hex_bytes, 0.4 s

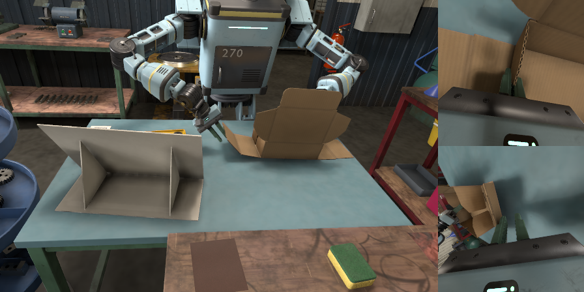R 45 559 954, 62 79 1, -78 61 -15, 18. L 422 608 984, -2 91 -41, -99 -8 -13, 3. Base. Camera 627, 3 53 84, 100 -6 0

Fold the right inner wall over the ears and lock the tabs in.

8444E67675FC803802AF580080780089B80083CFFF800800800
